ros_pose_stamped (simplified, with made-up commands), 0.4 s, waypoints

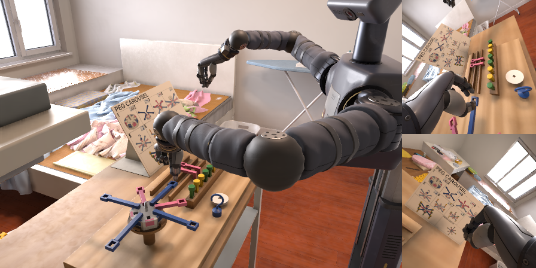R 547 -306 1146, 14 -2 -99, 98 -17 14, 0, tips 14 39 123, 21 48 125, 4 50 125, -12 51 122, -28 53 109. L 550 161 1006, 1 0 -100, -31 95 0, 16, tips 15 -31 124, 24 -62 125, 7 -62 126, -10 -41 65, -22 -39 60. Base. Camera 328 914 1486, 17 -89 -41, -98 -19 0
right_pose: {position: {x: 0.5466, y: -0.3064, z: 1.1464}, orientation: {x: 0.762, y: 0.644, z: 0.046, w: 0.051}}
right_gripper: {position: 0.0000}
right_thumb: {thumb_x: 0.0137, thumb_y: 0.0390, thumb_z: 0.1233}
right_index: {index_x: 0.0213, index_y: 0.0482, index_z: 0.1249}
right_middle: {middle_x: 0.0043, middle_y: 0.0498, middle_z: 0.1246}
right_ring: {ring_x: -0.0123, ring_y: 0.0508, ring_z: 0.1218}
right_little: {little_x: -0.0280, little_y: 0.0535, little_z: 0.1087}
left_pose: {position: {x: 0.5497, y: 0.1608, z: 1.0059}, orientation: {x: -0.155, y: 0.988, z: -0.001, w: 0.005}}
left_gripper: {position: 0.0161}
left_thumb: {thumb_x: 0.0147, thumb_y: -0.0312, thumb_z: 0.1243}
left_index: {index_x: 0.0241, index_y: -0.0621, index_z: 0.1255}
left_middle: {middle_x: 0.0065, middle_y: -0.0624, middle_z: 0.1256}
left_ring: {ring_x: -0.0099, ring_y: -0.0412, ring_z: 0.0651}
left_little: {little_x: -0.0216, little_y: -0.0387, little_z: 0.0598}
base: {forward: 0.0000, left: 0.0000, turn_left: 0.000}

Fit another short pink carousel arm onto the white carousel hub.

right_pose: {position: {x: 0.5464, y: -0.3064, z: 1.1468}, orientation: {x: 0.762, y: 0.644, z: 0.046, w: 0.051}}
right_thumb: {thumb_x: 0.0147, thumb_y: 0.0428, thumb_z: 0.1223}
right_index: {index_x: 0.0217, index_y: 0.0509, index_z: 0.1248}
right_middle: {middle_x: 0.0043, middle_y: 0.0501, middle_z: 0.1251}
right_ring: {ring_x: -0.0123, ring_y: 0.0516, ring_z: 0.1218}
right_little: {little_x: -0.0279, little_y: 0.0533, little_z: 0.1087}
left_pose: {position: {x: 0.5604, y: 0.0047, z: 0.9693}, orientation: {x: 0.059, y: 0.998, z: 0.001, w: 0.003}}
left_thumb: {thumb_x: 0.0148, thumb_y: -0.0305, thumb_z: 0.1245}
left_index: {index_x: 0.0241, index_y: -0.0622, index_z: 0.1255}
left_middle: {middle_x: 0.0065, middle_y: -0.0619, middle_z: 0.1257}
left_ring: {ring_x: -0.0099, ring_y: -0.0406, ring_z: 0.0654}
left_little: {little_x: -0.0214, little_y: -0.0387, little_z: 0.0599}
base: {forward: -0.0001, left: 0.0000, turn_left: 0.000}
